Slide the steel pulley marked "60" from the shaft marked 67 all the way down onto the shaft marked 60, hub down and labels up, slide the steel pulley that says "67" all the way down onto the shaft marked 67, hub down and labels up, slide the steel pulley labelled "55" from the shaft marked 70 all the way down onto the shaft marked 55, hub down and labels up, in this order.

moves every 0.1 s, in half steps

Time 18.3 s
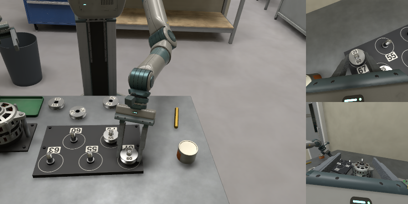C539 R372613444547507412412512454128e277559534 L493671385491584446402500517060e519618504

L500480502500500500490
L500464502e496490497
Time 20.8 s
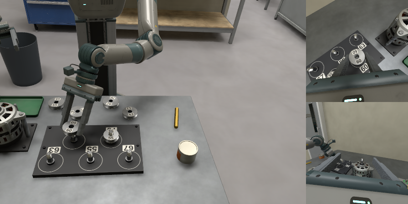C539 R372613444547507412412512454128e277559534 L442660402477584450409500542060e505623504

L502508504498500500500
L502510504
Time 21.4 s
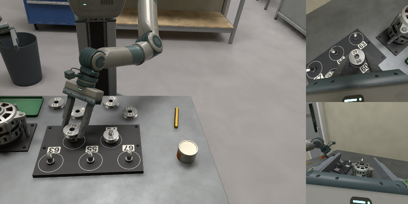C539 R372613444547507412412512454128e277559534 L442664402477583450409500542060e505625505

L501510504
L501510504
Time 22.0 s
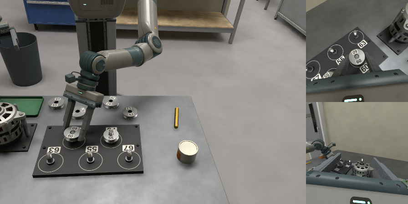C539 R372613444547507412412512454128e277559534 L442667402477583450409500542060e505626505

L501512504
L501512504
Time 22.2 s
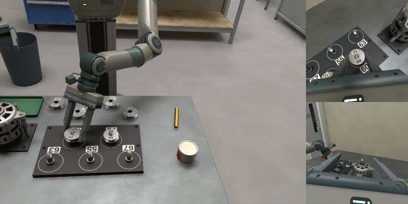C539 R372613444547507412412512454128e277559534 L442669402477583450409500542060e505627506

L501512504
L501512504
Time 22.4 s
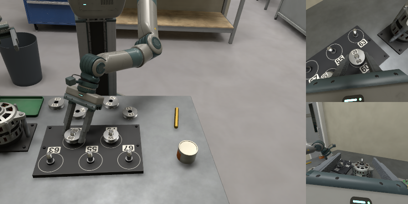C539 R372613444547507412412512454128e277559534 L442670402477583450409500542060e505627506

L501510504
hold
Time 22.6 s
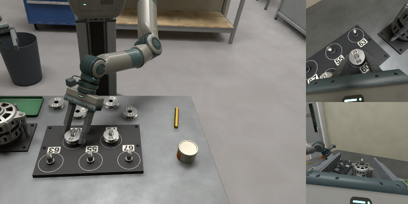C539 R372613444547507412412512454128e277559534 L442671402477583450409500542060e504627506

hold
hold
L500500502500500500533
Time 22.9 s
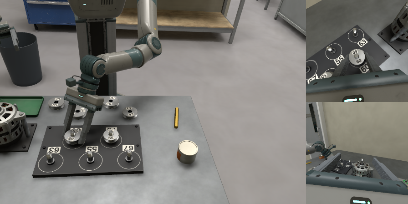C539 R372613444547507412412512454128e277559534 L442671402477583450409500542060e504627506

hold
L500498502
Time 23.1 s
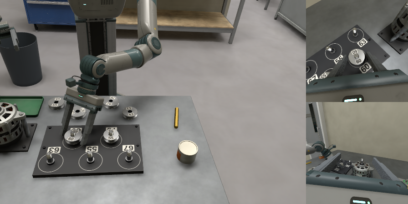C539 R372613444547507412412512454128e277559534 L442671402477583450409500542092e504627506

L502494502498500502500
hold
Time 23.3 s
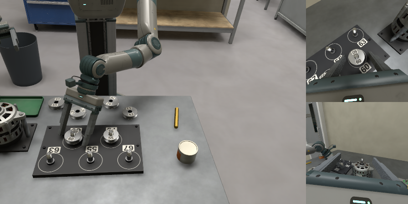C539 R372613444547507412412512454128e277559534 L442671402477583450409500542093e504627506

L502492504
L502474504500500500500
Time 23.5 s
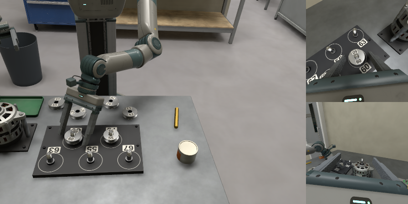C539 R372613444547507412412512454128e277559534 L442670402476583449409500542093e505628507

L501452506
L497426523500502500500e509482491
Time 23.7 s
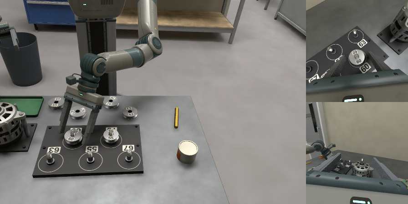C539 R372613444547507412412512454128e277559534 L442668403477583449409500542093e505627506

L494416549500504500500e518492496
L488430584502506498500
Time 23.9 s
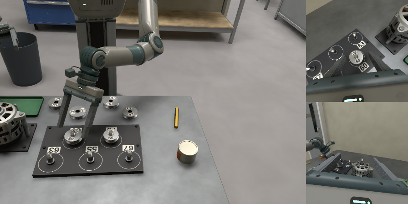C539 R372613444547507412412512454128e277559534 L441661405476583450410500543093e507626506

L486454613502508498500
L482478631502508498500
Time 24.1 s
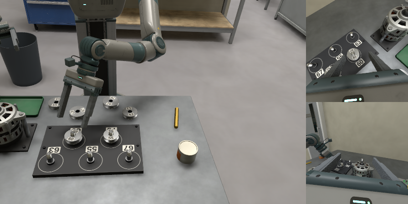C539 R372613444547507412412512453128e277559534 L440656413476583450410500544093e510627507

L481496637504508499500
L481518633504508499500
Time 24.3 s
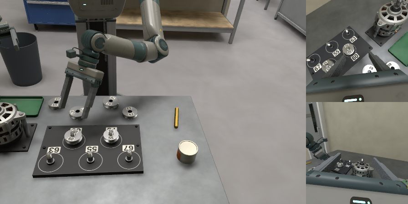C539 R372613444547507412412512453128e277559534 L438656423475583451411501546093e513631510

L481540619504508499500
L487554588
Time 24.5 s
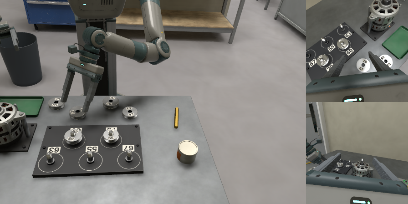C539 R372613444547507412412512453128e277559534 L437658433474584452412500548093e516636514

L493556555504506499500e505544536
L498542529e499528522
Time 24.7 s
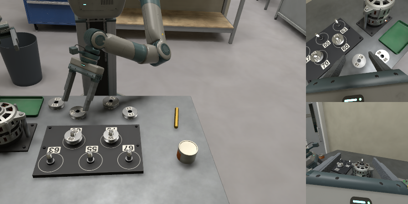C539 R372613444547507412412512454128e277559534 L436663439474584453413500549093e517640517

hold
hold
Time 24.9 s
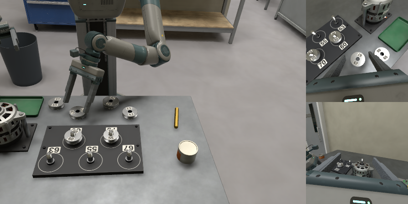C539 R372613444547507412412512454128e277559534 L436665440473584454413500550093e516641518

hold
hold
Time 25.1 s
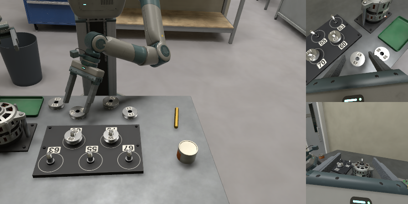C539 R372613444547507412412512454128e277559534 L436666440473585454413500550093e516641518

hold
L502514502
L502528502
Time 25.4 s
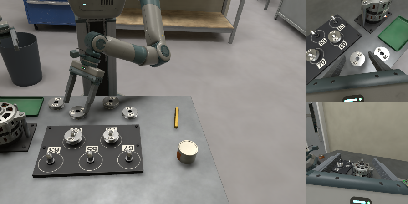C539 R372613444547507412412512454128e277559534 L436666440473585454413500550093e516642519

L502536502
L502534502
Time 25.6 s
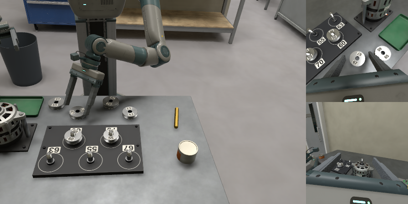C539 R372613444547507412412512454128e277559534 L436669440473585454413500550093e517643520

L502532502
L502528502
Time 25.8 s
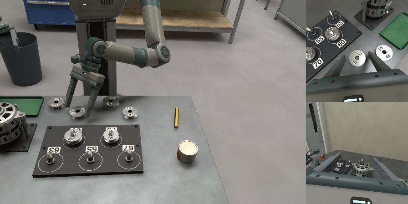C539 R372613444547507412412512454128e277559534 L436672440473585454413500550093e517644521

L502520502
hold
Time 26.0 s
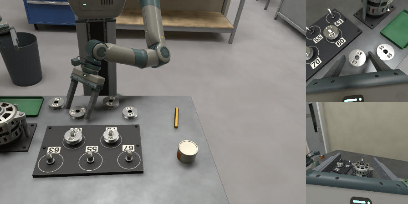C539 R372613444547507412412512454128e277559534 L436674440473585454413500550093e517645521

hold
hold
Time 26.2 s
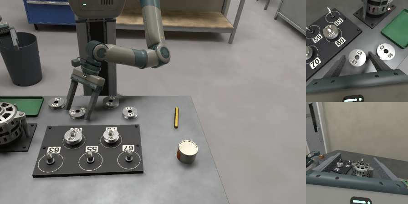C539 R372613444547507412412512454128e277559534 L436675440473585454413500550093e517645522

L500498502
hold
L500498502500500500460
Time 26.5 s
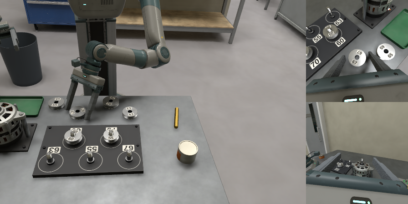C539 R372613444547507412412512454128e277559534 L436675440473585454413500550093e517645522

L500498502500500500460
L500498502500500500460
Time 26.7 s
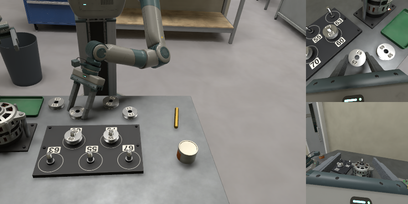C539 R372613444547507412412512454128e277559534 L436675440473585454413500550067e517645522

L502498502498500500490
L502492502498500500490
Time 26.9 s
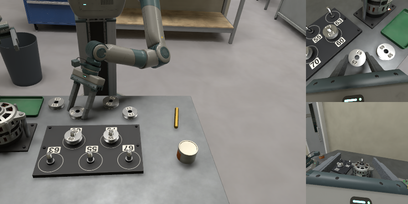C539 R372613444547507412412512454128e277559534 L436675440473585454413500550067e517645522

L502472502500500500490
L502444500500498500500
